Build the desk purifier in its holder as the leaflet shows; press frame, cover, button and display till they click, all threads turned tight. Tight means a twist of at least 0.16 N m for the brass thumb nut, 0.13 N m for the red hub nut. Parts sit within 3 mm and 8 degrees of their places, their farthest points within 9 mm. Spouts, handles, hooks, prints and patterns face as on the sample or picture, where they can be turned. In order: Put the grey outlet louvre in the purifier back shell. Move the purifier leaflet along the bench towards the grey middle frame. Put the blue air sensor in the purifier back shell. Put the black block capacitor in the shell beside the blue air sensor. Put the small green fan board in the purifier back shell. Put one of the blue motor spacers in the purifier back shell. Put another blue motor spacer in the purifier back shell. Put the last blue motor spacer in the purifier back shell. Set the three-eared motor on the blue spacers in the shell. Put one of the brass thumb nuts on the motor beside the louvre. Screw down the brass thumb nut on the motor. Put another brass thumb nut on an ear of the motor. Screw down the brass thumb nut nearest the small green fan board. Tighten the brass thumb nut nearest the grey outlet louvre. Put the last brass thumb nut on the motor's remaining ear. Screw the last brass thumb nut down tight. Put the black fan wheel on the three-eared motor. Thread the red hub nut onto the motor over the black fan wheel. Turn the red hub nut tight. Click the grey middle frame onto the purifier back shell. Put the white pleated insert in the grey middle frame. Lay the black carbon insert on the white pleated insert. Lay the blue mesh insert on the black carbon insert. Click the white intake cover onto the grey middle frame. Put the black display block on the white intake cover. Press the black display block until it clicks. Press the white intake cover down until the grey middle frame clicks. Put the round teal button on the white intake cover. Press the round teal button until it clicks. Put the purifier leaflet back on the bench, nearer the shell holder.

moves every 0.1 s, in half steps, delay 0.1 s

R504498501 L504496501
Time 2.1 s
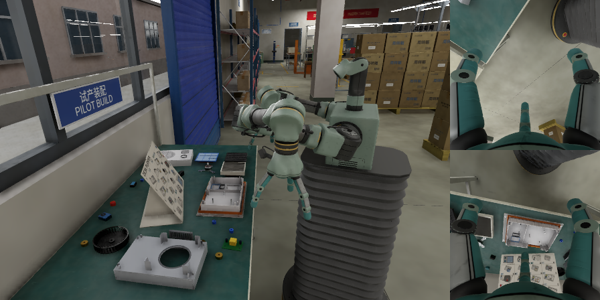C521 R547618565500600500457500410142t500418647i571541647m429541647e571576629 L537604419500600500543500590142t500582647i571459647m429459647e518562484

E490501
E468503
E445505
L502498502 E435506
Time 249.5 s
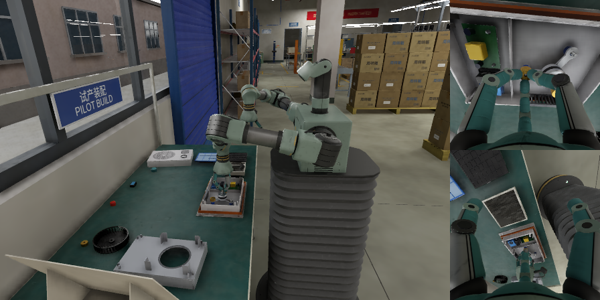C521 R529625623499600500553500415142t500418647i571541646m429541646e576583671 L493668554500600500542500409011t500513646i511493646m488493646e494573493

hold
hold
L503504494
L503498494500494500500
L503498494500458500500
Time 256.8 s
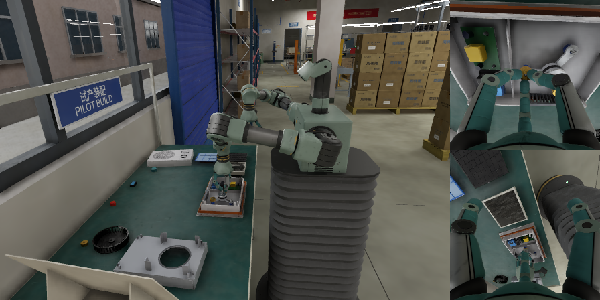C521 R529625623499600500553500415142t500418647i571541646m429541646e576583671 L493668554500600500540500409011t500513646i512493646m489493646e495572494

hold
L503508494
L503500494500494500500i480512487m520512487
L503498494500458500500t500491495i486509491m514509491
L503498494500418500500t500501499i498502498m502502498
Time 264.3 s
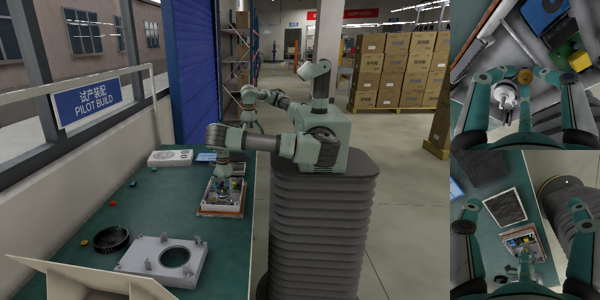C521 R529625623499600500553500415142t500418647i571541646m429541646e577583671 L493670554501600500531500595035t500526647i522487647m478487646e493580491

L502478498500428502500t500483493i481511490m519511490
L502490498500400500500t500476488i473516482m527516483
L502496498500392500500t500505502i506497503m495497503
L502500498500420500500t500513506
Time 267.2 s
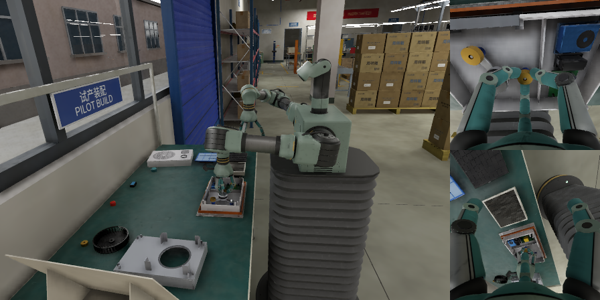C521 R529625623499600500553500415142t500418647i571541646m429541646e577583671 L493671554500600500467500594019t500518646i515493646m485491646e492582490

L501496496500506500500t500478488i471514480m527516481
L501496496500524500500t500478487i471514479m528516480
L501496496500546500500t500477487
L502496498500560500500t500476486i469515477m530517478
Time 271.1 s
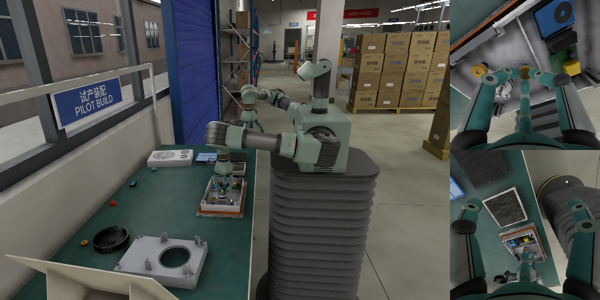C521 R529625623499600500553500415142t500418647i571541646m429541646e577583671 L494667554500600501500499600016t500516647i514492647m486492647e493578490

L502498498500356500500t500495498i494504497m507504497
L502498498500354500500t500487494i485509491m516509491
L502498498500354500500t500500501i501499501m500500501
L502500498500368500500i504497503m495497503
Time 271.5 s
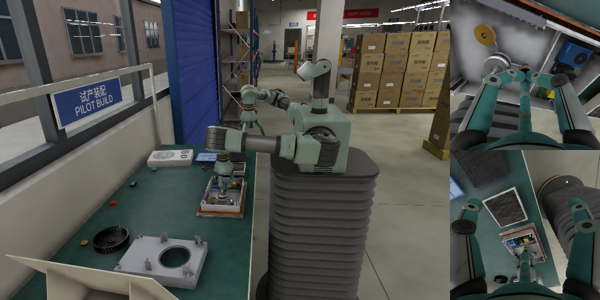C521 R529625623499600500553500415142t500418647i571541646m429541646e577583671 L493667554500600500435500576001t500510644i507496643m493496644e492581488

L502510498500408500500
L502518498
L502516498t500501500i501500501
hold
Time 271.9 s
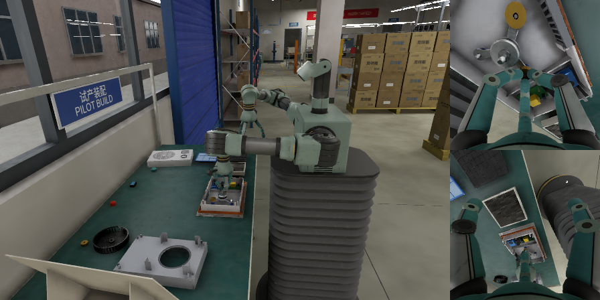C521 R529625622499600500553500415142t500418647i571541646m429541646e577583671 L494668554500600500403500525009t500513647i511494646m490494646e492585487

L502514498500500500500
Li501499502m498499502
Lm497498502
Li502499502
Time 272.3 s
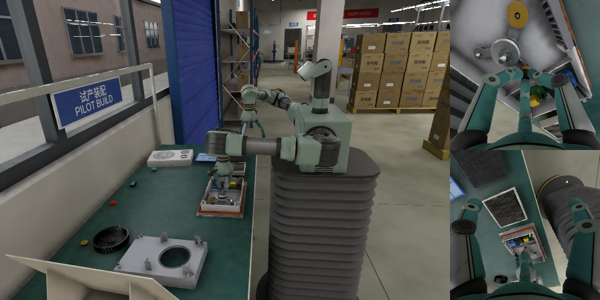C521 R529625622499600500553500415142t500418647i571541646m429541646e577583671 L494668554500600500403500524009t500514647i511494646m490494646e492585487

L502514498500532500500i502498502
L502514498500574500500
L502514498500612500500i502498503m496498503
L502514498500630500500m496497503
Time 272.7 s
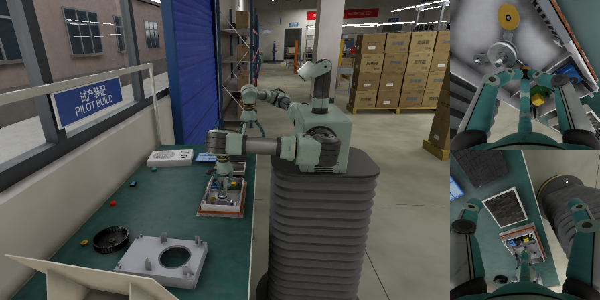C521 R529625622499600500553500415142t500418647i571541646m429541646e577583671 L494668554500600500410500544009t500514647i511494646m490494646e492585488

L502514498500636500500i503498503
L502514498500638500500m495497503
L504514498500640500500
L504514498500640500500
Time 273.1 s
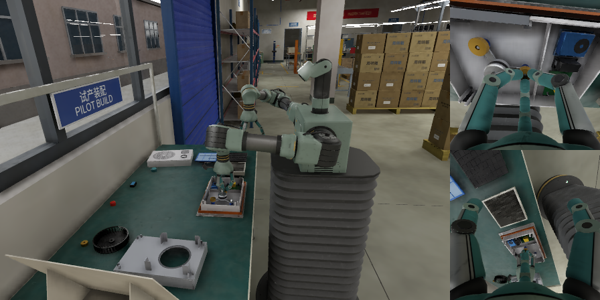C521 R529625622499600500553500415142t500418647i571541646m429541646e577583671 L493668554500600500463500593010t500514647i510493646m489494646e492581489

L503514496500640500500i505499503
L503514496500640500500m495497503
L503514496500640500500
L504514498500640500500i506498503
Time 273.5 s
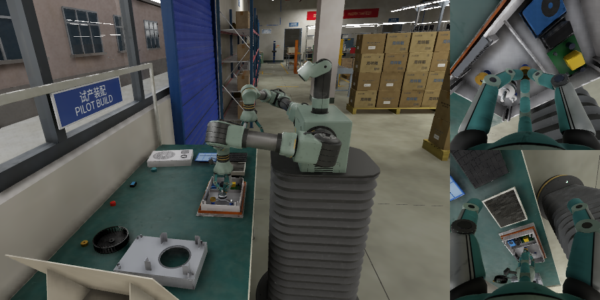C521 R529625623499600500553500415142t500418647i571541646m429541646e577583671 L493668554499600500538500593009t500514647i510494646m489494646e493578491

L503514496500638500500m494497503
L503514496500638498500m494496503
L503514496500638498500
L503514496498640498500i507498504m494496504
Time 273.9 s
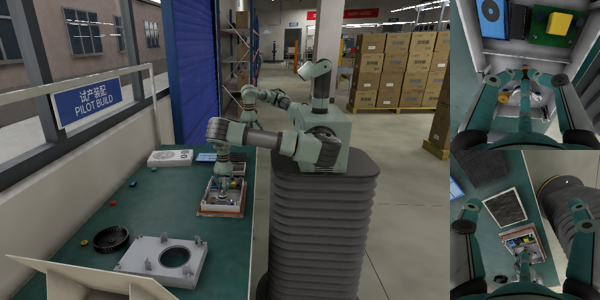C521 R529625623499600500553500415142t500418647i571541646m429541646e577583671 L493668554499600500591501541009t500514647i510494646m489494646e494575492

L503514496498640500500
L503514496498640500500i508497504m494495504
L503514496500640500500m493494504
L503514496498638498500
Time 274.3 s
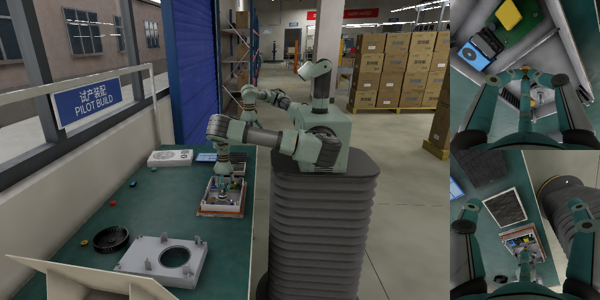C521 R529625623499600500553500415142t500418647i571541646m429541646e576583671 L493668554499600500594501466009t500514647i510494646m489495646e494573493

L503514496498638498500i509496504
L503514496498632500500m493493504e507490521
L503514496498598500500e511478527
Li510499504m494491504e511480527
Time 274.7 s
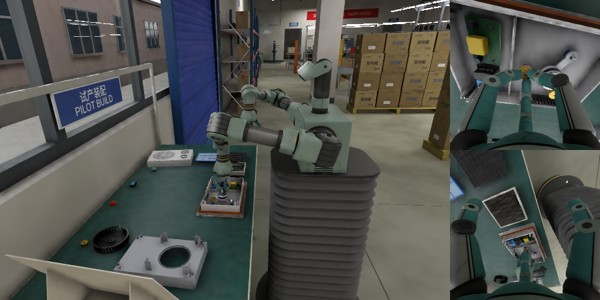C521 R529625622499600500553500415142t500418647i571541646m429541646e576583671 L493668554499600501546501411011t500514647i510491647m488496647e495571494

L502498498500482500500m497494502e498508496
Li512501504m503502498
Lm505504497
Li501501500
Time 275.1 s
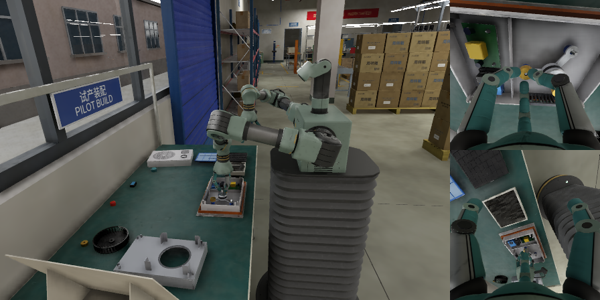C521 R529625623499600499553500415142t500418647i571541646m429541646e576583671 L493668554499600501545501410018t500514647i515492649m484489649e495570494

Li494501498m503502499
Li493501497
L506494497498500498500i495501498
L506494497498488498500t500505500i502498499m495498500
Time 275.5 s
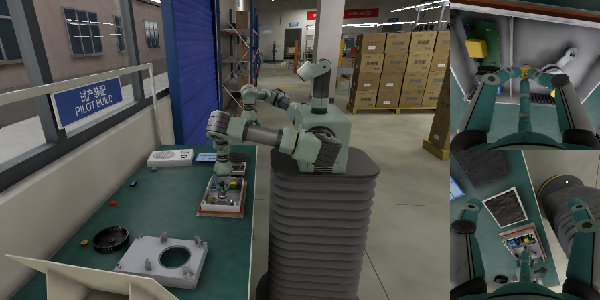C521 R529625623499600500553500415142t500418647i571541646m429541646e577583671 L493668554499600501548501412013t500514647i514493647m488492647e495570494

L506494497498450498500t500509500i506496500m492496500
L504496498500412500500
L502496498500384500500i504497500
L502498498500372500500
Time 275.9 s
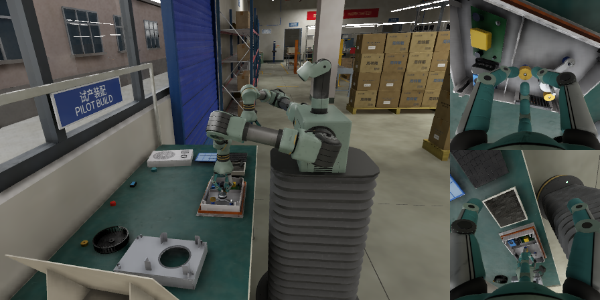C521 R529625623499600500553500415142t500418647i571541646m429541646e577583671 L494667554500600500571500430027t500522647i518490647m482489647e495570495

L502498498500368500500
L502498498500366500500
L502496498500368500500
L502496498500368502500
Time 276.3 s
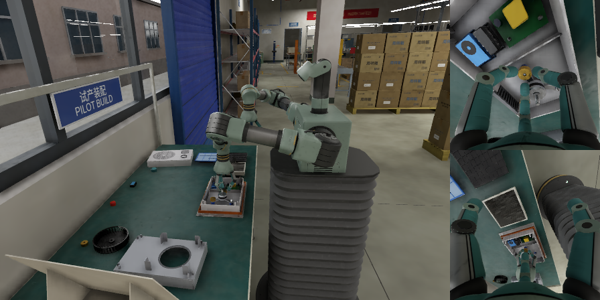C521 R529625623499600500553500415142t500418647i571541646m429541646e577583671 L494667554500600499600500496029t500523647i519489647m481489647e495572494

L501498496500368502500
L503500496500366500500m498501500
L503500494502366500500m496500500
L501498496502366500500
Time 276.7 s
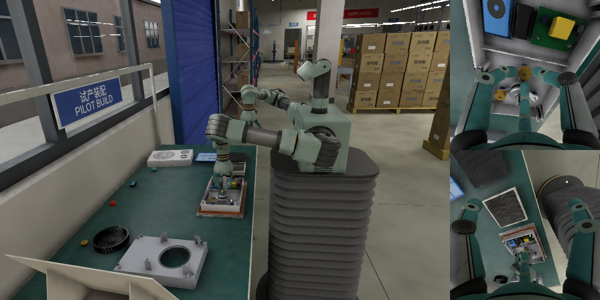C521 R529625623499600500553500415142t500418647i571541646m429541646e577583671 L494667554500600499576500565028t500523647i519489647m482489647e494573493

L502498498500368502500m499500500
L502498500500368500500
L502498500500368500500
L502498498500380500500
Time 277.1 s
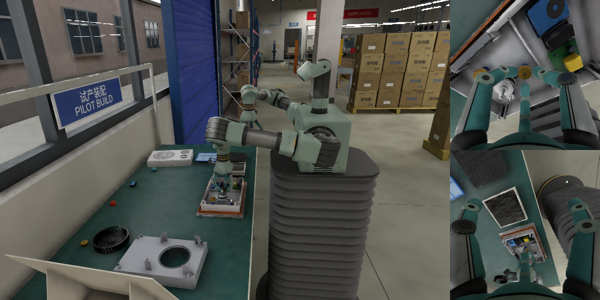C521 R529625622499600500553500415142t500418647i571541646m429541646e577583671 L494667554500600500521500598029t500523647i519489647m480489647e494575492

L504500498500416500500
L501502496
L501508496
L502512498
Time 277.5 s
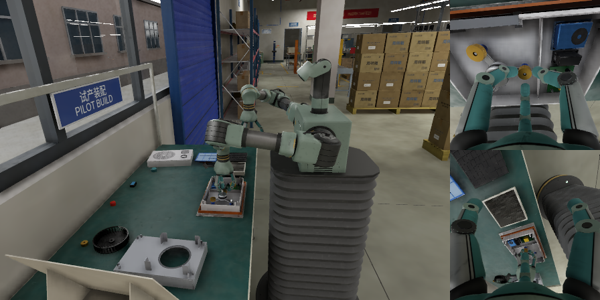C521 R529625623499600500553500415142t500418647i571541646m429541646e577583671 L494668554500600500467500594029t500523647i519489647m480489647e493577491

L502514498
L502512498
L502508498
hold
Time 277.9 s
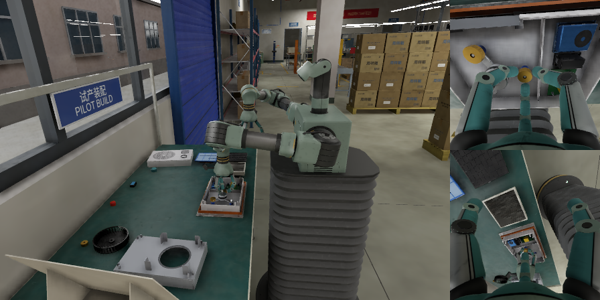C521 R529625623499600500553500415142t500418647i571541646m429541646e577583671 L493670554500600500467500594029t500523647i520490647m480489647e493578491

hold
Lt500494500i495501500m504502500
hold
Lt500494500i495501500m505502500
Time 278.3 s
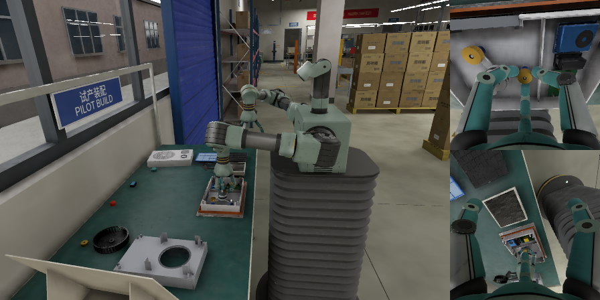C521 R529625623499600500553500415142t500418647i571541646m429541646e577583671 L493670554500600500467500594028t500522647i519491647m480489647e493579491

L504498498t500499500i499499500m502501500
Lt500492496i489505495m510505495
Lt500482490i477512486m521512487
Lt500474484i467517476m530518477
Lt500474484m530518477
Lt500475485i467515477m529518478
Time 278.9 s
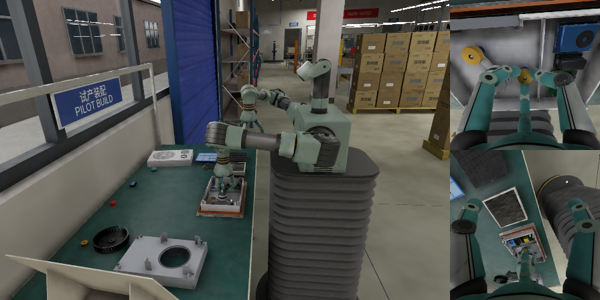C521 R529625623500600500553500415142t500418647i571541646m429541646e577583671 L493671554500600500467500594019t500516646i517494646m485490646e493579491

hold
Li467514477
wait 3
L502496498500520500500i467513477m528520478
L502496498500542500500
L502496498500560500500
